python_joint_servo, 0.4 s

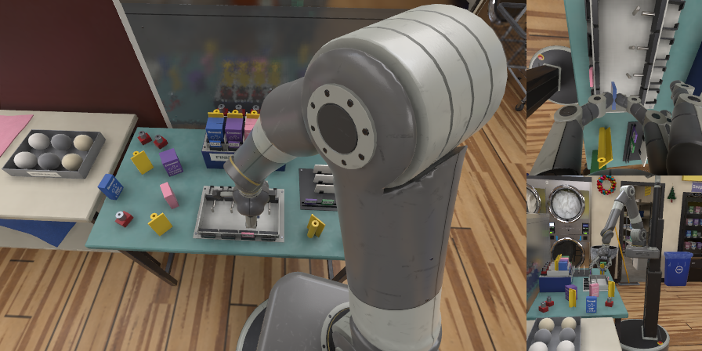R joints -48 20 2 132 -18 27 40, 340 300 976, 10 2 -99, 97 22 10, 0, tips 0 -13 175, 30 101 174, 0 10 177, -30 98 176. Torso joints 847. Base. Head 15 56. Camera 8 176 1704, 54 15 -83, 27 -96 0
arm.servo_j([-0.835, 0.353, 0.030, 2.308, -0.313, 0.470, 0.700])
arm.gripper.move(0.000)
arm.move_thumb(0.000, -0.013, 0.175)
arm.move_index(0.030, 0.101, 0.174)
arm.move_middle(0.000, 0.010, 0.177)
arm.move_ring(-0.030, 0.098, 0.176)
torso.move(0.847)
base.move(0.000, 0.000, 0.000)
head.move(0.270, 0.978)

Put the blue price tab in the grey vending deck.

arm.servo_j([-1.049, 0.439, 0.031, 2.180, -0.340, 0.534, 0.900])
arm.move_thumb(0.000, -0.003, 0.170)
arm.move_index(0.030, 0.100, 0.174)
arm.move_middle(0.000, -0.005, 0.170)
